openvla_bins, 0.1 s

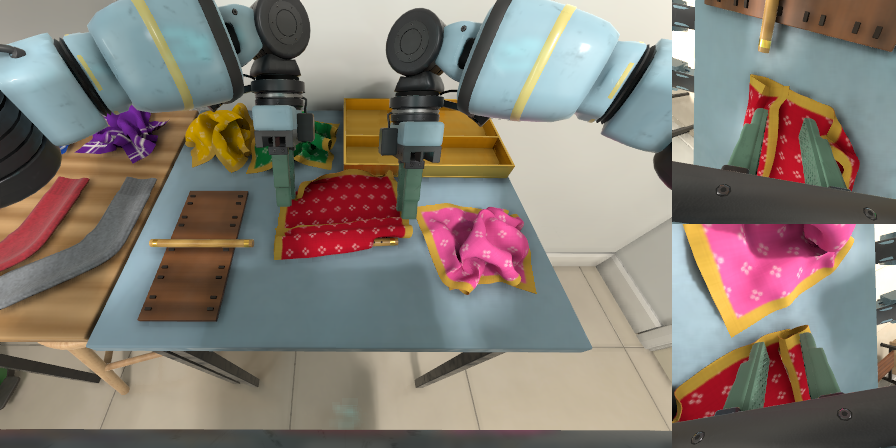R 106 -26 425, 0 94 34, -2 34 -94, 30. L -75 -44 422, 1 94 35, 0 -35 94, 30. Base. Head 0 54. Camera 365, 0 -58 -81

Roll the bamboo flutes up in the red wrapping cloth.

128 129 128 128 127 127 69 128 129 129 128 128 128 71 128 128 128 128 128
